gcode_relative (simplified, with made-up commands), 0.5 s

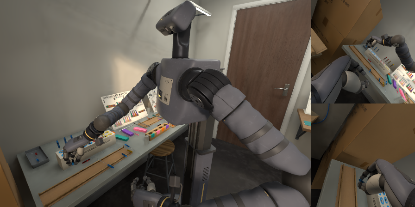R 542 -42 142, 21 -9 -97, 97 9 20, 0, tips 15 37 125, 16 58 126, 6 44 71, -10 41 64, -21 40 57. L 281 162 151, -17 -96 -24, -99 16 5, 6, tips 15 -32 125, 15 -62 125, 7 -44 74, -10 -40 66, -21 -39 59. Base. Camera 383 577 603, -34 -88 -32, -94 35 1

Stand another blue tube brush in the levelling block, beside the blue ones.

T1 G91 G1 X-10.2 Y-49.6 Z50.6 A17.3 B-11.9 C-29.7 S0.0
T2 G91 G1 X0.0 Y0.0 Z0.0 A0.0 B0.0 C0.0 S6.8
